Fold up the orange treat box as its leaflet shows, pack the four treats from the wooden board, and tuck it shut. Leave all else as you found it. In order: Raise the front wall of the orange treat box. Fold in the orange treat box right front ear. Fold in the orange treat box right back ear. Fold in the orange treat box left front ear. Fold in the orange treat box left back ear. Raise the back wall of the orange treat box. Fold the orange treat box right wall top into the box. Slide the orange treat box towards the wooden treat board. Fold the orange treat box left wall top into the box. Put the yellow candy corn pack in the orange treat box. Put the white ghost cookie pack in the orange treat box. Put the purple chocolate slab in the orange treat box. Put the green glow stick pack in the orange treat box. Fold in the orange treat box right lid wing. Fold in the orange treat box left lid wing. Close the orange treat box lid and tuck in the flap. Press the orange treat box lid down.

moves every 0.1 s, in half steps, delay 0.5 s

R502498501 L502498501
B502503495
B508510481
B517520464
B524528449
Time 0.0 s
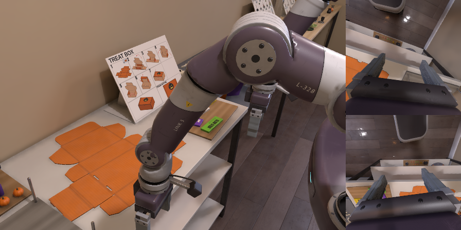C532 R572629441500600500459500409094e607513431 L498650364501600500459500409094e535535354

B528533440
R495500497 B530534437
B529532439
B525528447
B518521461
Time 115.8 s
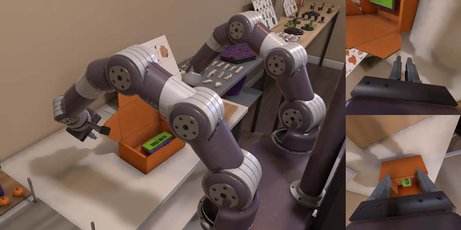C532 R509662490469588464576500435070e561562477 L447650456512578561446557438012e486561393

L551502478480502513497
L554500491471504515500
R501518498 L556496508467504514500
L556494523469504515500
L548492539475502518500
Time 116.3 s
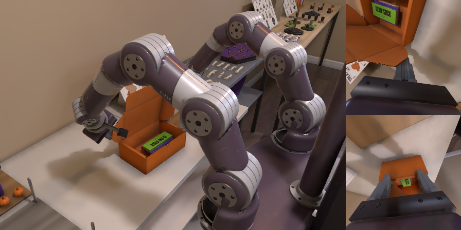C532 R509662490469588464576500435070e561562477 L459650448506582557444550434000e495554390

L539492549482498522500
L526494559490498522500
L512496563494500523500
L495500565496500522500
L485502558497498518500
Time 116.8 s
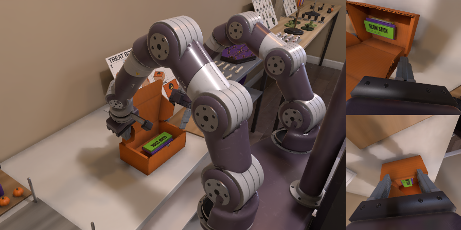C532 R510662490470588463576499435070e560562478 L472649453492594534437522426000e508546396

L486502536499500510500
L494500515501500504500
R499516496504500501500
hold
hold
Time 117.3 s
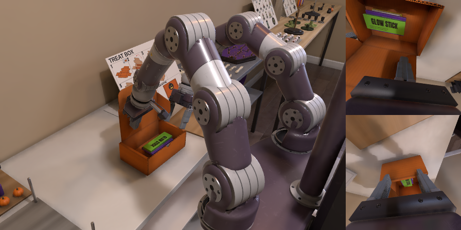C532 R509662490470588463576499435070e560562478 L473649467475592529435506424000e514549406

L542490474500500500540
L582476449498504499540
L581452451491528502540
L556430467484552506529
L533414484478568507500
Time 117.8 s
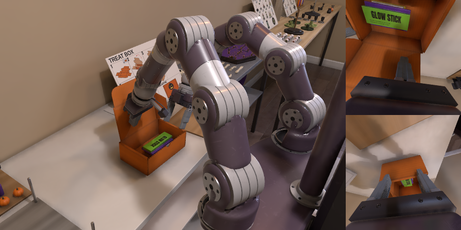C532 R509662490470588463576499435070e560562478 L473649469473592529435505424000e514549407

L518406496474576506500
L510404501474578506500
L508402502477578508500
L503402505487578517500
L495410513498578524500
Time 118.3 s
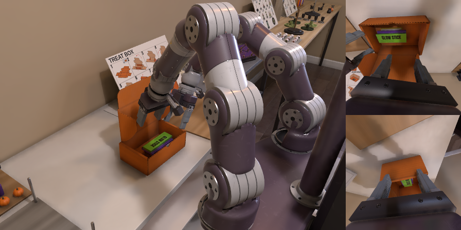C532 R509662490470588463576499435070e560562478 L489632459480594527411494455060e525538393

L471440532498578531500
L445474554494572531500
L426500569493556527500
L424512569494536521500
L450510543497518512500
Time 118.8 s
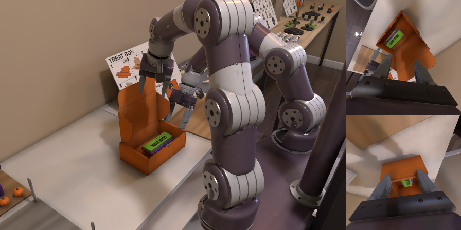C532 R509662490470588463576499435070e560562478 L490609461484595527404478519060e528534386

L481504516
hold
hold
hold
hold
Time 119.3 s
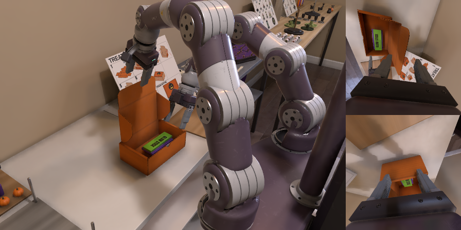C532 R509662490470588463576499435070e560562478 L474607476478593530429464560060e520540399

L498500499
hold
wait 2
L500534494495498497500
L499570489489496493500
L497584487486494490500
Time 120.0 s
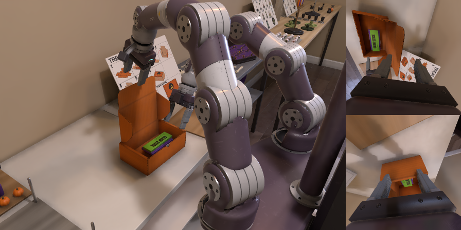C532 R509662490470588463576499435070e560562478 L474607476478592531429463560060e519540399

L499576487484494490500
L500546492489496493500
L499516496
hold
hold
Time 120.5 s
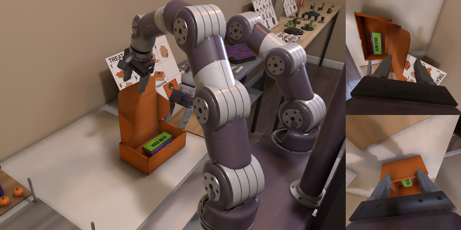C532 R509662490470588463576499435070e560562478 L474619474481595524426470560060e517544403

L500498500500500500497
L500500500500500500497
hold
L501500498500500500497
hold
L501498498500500500497
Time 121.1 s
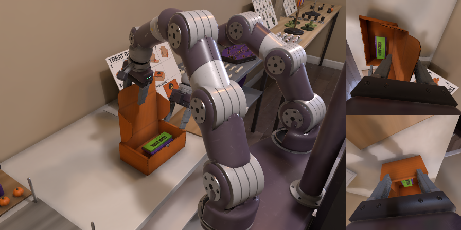C532 R509662490470588463576499435070e560562478 L474625473484597519424475560060e515546406

hold
L500498500500500500497
hold
L498500499500500500497
hold
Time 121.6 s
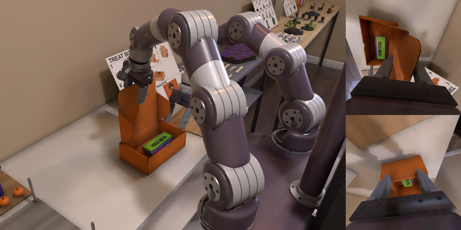C532 R509662490470588463576499435070e560562478 L474625473484597519424475560051e515546406

L501500498502500501497
hold
L501498498500500500497
hold
L500500500500500500497
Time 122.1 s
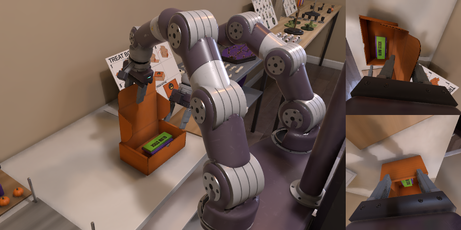C532 R509662490470588463576499435070e560562478 L474625473483597519424475560045e515546406

hold
L500500500500500500497
hold
L499498498500500500497
hold
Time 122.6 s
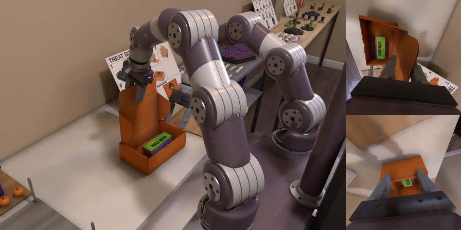C532 R509662490470588463576499435070e560562478 L474625473483597519424475560036e515546405

L500500500500500500497
L500500500
L500500500500500500497
hold
L501498498500500500497
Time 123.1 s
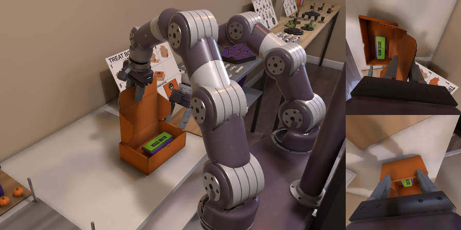C532 R509662490470588463576499435070e560562478 L474625473483597519424475560030e515546405

hold
L501500498500500500497
hold
L498500499500500500497
hold
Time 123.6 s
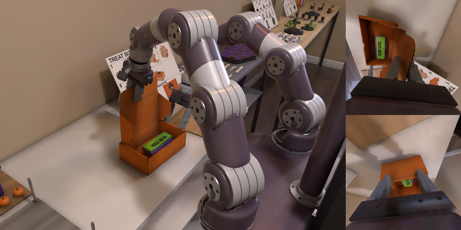C532 R509662490470588463576499435070e560562478 L474625473483597519424475560021e515546406

L500498500500500500497
L501498498
L500498500500500500497
hold
L498498499502500501497
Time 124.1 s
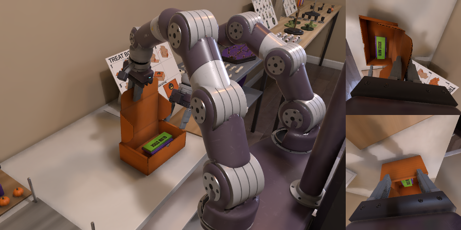C532 R509662490470588463576499435070e560562478 L474625473483597519424475560015e515546406

hold
hold
hold
hold
L498498501
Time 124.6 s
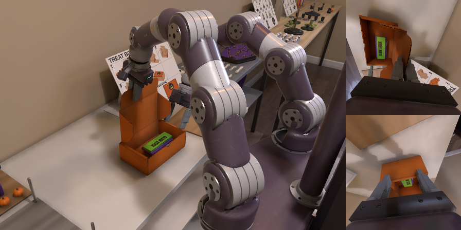C532 R509662490470588463576499435070e560562478 L474625473484597518424476560008e515546406

L488502507500500508500
L478504515500498516500
L472510522509496527500
L469516523523498537500
R499516496 L470522521531500541500
L472526520531500541500
L477528517528500536497
L480528513525502531500
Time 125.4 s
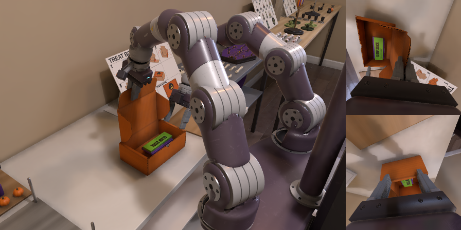C532 R509662490470588463576499435070e560562478 L471625475477595519425470559008e515547407

Re497502497 L482530512523500529500e505544503
L480538511525500531500
L480540513524500533500
L490528506515500521500
L503510497
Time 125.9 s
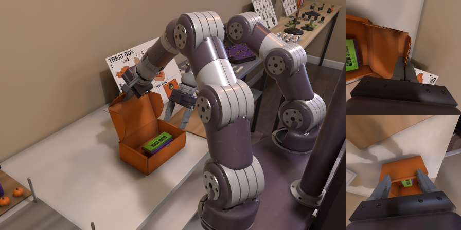C532 R509662490470588463576499435070e560562478 L463631481445571543444430545007e519549406

L521488483497500495500
L535472470494500492500
L545468464494502492500
L542474466494500492500
L526486478
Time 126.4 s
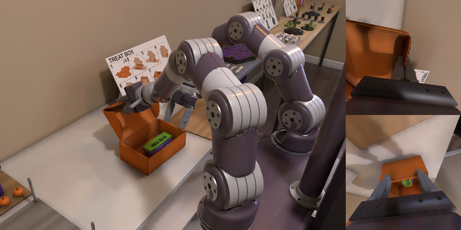C532 R509662490470588463576499435070e560562478 L460636484431549554461413531006e520561406

hold
L501502498501502498500
hold
hold
L499502498500500500540
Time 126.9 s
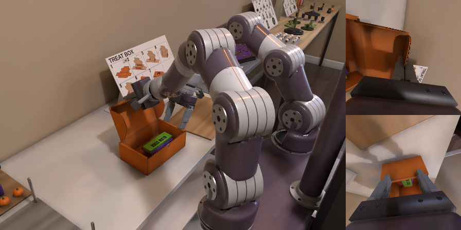C532 R509662490470588463576499435070e560562478 L469629477434556551457417535006e526552399

L499502498500500500540
L500500500500500500540
L500498500501500498514
hold
hold
hold
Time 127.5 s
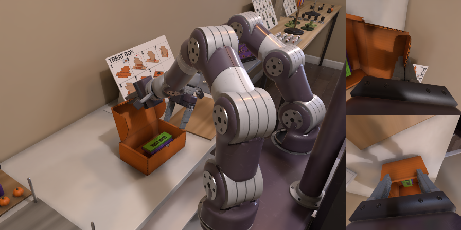C532 R509662490470588463576499435070e560562478 L469629477434556551457417535034e526552398

hold
L503496495
L519482482
L534476472
L542498467
L542526467498500499500
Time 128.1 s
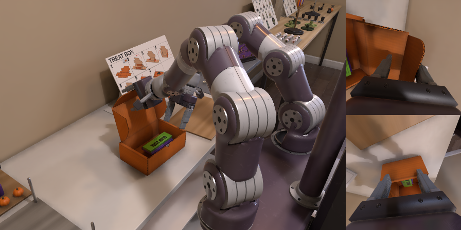C532 R509662490470588463576499435070e560562478 L469629477435556551456417535060e526552398

L542538467494500492500
L542538466490500485500
L545534464486500482500
L545532464486500482500
L545536464486500482500
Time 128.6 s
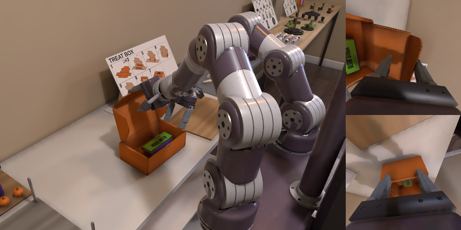C532 R509662490470588463576499435070e560562478 L477628470435556551456417535061e530549392

L544540466486502482500
L542544467484502481500
L539546469485500479500
L536550472485500479500
L534554474485500479500
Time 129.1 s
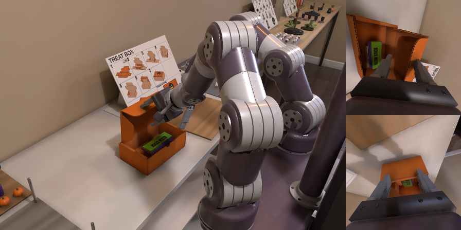C532 R509662490470588463576499435070e560562478 L489637461443569544446428543061e533546390

L531556475483500479500
L529560477483502477500
L524562481485502479500
L519558484488500484500
L519534484492500490500
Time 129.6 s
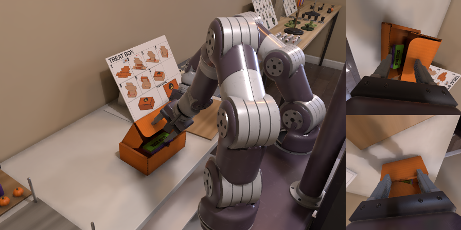C532 R509662490470588463576499435070e560562478 L500648453455582535435443551061e533545392

L519508482496500493500
L521496483497500495500
L521490485495500497500
L511466490486498498500
L501446496478494498500
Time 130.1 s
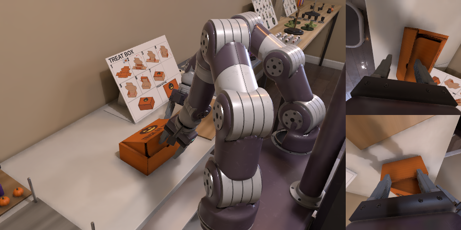C532 R509662490470588463576499435069e560562478 L506661447468591525428459557060e532548400

L495442503476494496500
L489448510478494496500
L474466522
L461484529494500498500
L470494519
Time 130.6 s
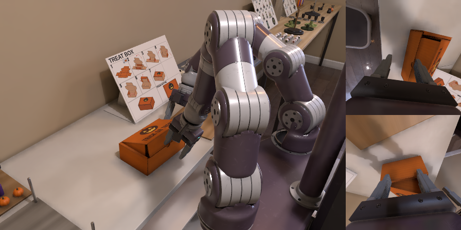C532 R509662490470588463576499435070e560562478 L510654444469594515426467559060e533541399

L488496505
L498498499
hold
L500504500
L500524500502500492500
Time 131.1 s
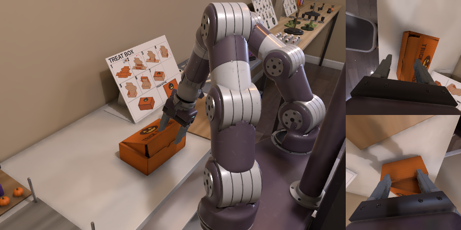C532 R509662490470588463576499435070e560562478 L504647449472596504424475560060e531541401

L498544499504502486500
L496552499504502485500
L498550499504502485500
L498542499504502486500
L499534498503502490500
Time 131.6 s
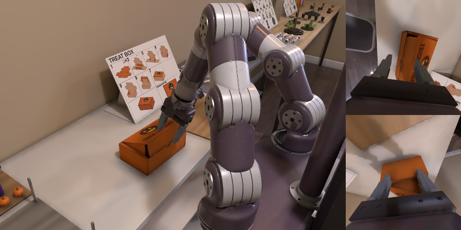C532 R509662490470588463576499435070e560562478 L504649449473596505424476560060e530541402

L499528498502502492500
L499520498502500494500
L498510499
hold
hold
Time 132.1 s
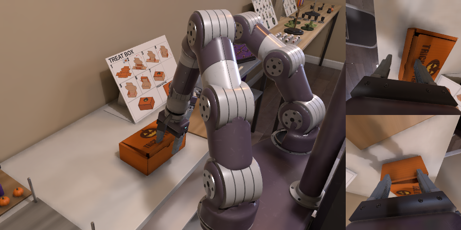C532 R509662490470588463576499435070e560562478 L504662449486599508423484561060e524546408

R500508494 L501492498
R502470494 L499458498
R508426494506500500500 L496422493501500498500
R528402495516500496500 L484412473
R549408494526498488500 L469420453501502496500
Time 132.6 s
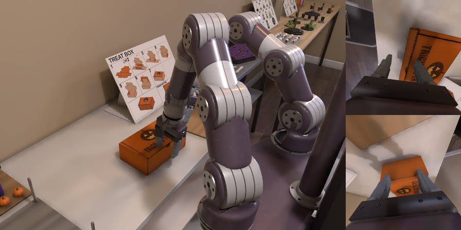C532 R509662490470588463576499435070e560562478 L503664450488599508422486561060e523548410

R564422494531496483500 L454436440502502494500
R571432496534496482500 L445450432502500494500
R577436497534498482500 L442456429500500494500
R573440498532498481500 L442456429500500494500
R548462498520498487500 L445454428502500494500
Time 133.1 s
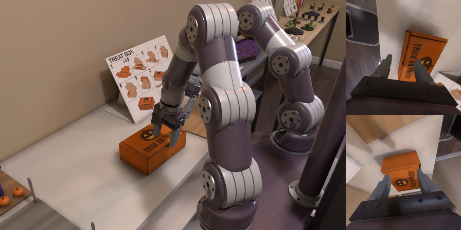C532 R515645490473592472576503435070e569549468 L500646445490599510422486562060e525539396

R519484499 L447458432502500494500
L466474458
hold
hold
hold
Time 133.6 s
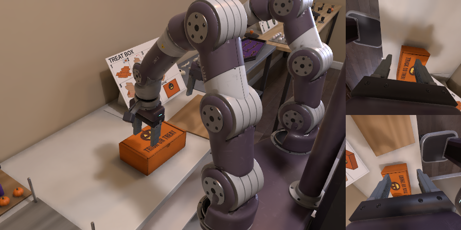C532 R532630489486599498578509438070e583537451 L485634427497599512422490562060e523534380

R502500499502500501500
hold
hold
L501498496
hold
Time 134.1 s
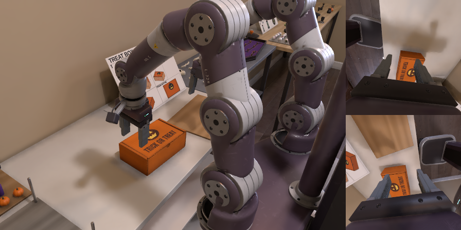C532 R533630489488599498578508438070e583537451 L480631422498599512422491562060e523533377

hold
hold
hold
hold
hold
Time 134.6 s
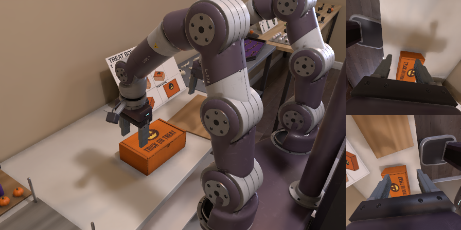C532 R533630489488599499578509438070e583537451 L480631422498599512422491562060e523533377

hold
hold
hold
hold
hold
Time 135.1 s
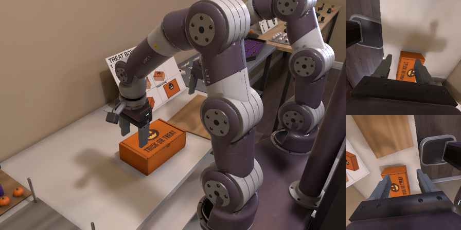C532 R533630489488599499578509438070e583537451 L480631422498599512422491562060e523533377

hold
hold
hold
hold
hold
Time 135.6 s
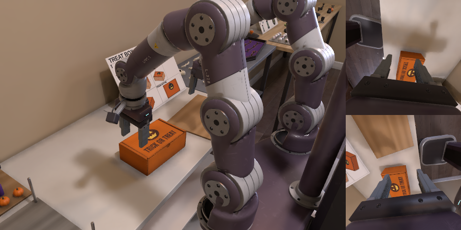C532 R533630489488599499578509438070e583537451 L480631422498599512422491562060e523533377

done
